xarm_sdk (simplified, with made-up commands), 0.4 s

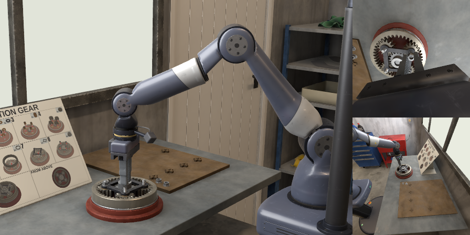R 493 332 109, 0 0 -100, -40 92 0, 16. Base. Camera -532 1414 673, 60 -76 -25, -78 -62 2
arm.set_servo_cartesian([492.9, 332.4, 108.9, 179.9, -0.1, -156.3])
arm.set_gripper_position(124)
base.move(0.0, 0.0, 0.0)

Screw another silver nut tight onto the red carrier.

arm.set_servo_cartesian([493.2, 332.4, 105.1, 180.0, -0.1, -156.3])
arm.set_gripper_position(1)
